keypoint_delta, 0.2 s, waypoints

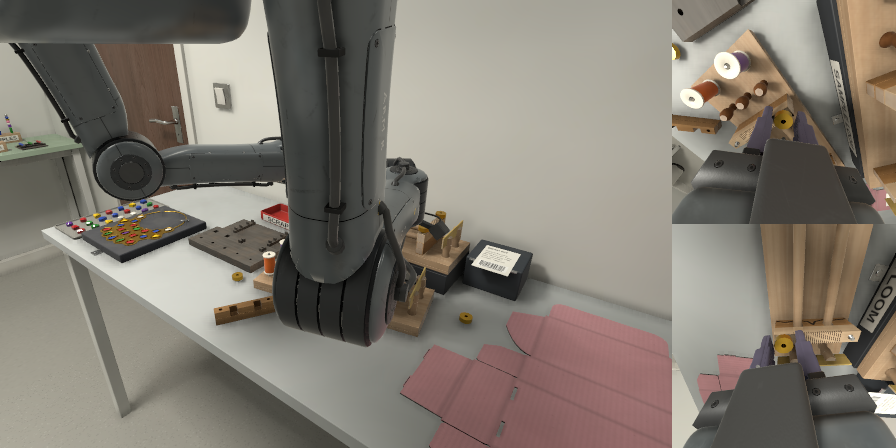R 100 411 624, 0 100 0, 29 0 96, 33. L -30 412 791, 0 100 0, 95 0 32, 33. Base. Camera 503, 0 42 91, 100 -1 0

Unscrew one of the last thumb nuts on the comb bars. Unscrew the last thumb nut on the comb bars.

R500501500479500513522500488 L499500499504500477499501526 B500500500
